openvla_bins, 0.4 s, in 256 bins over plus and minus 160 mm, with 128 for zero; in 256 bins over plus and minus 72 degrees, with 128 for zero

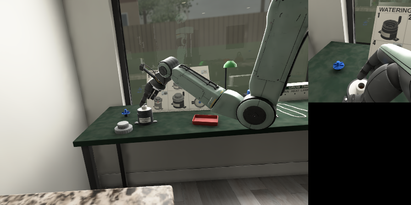R -59 -6 836, -49 81 32, 9 -32 94, 23, tips 20 26 149, 20 84 150, 7 52 90, -13 48 80. Base. Camera 1104, -9 -96 -25

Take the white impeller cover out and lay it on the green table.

139 134 143 125 144 143 50 127 125 129 127 133 129 129 128 129 128 129 128 128 128 128
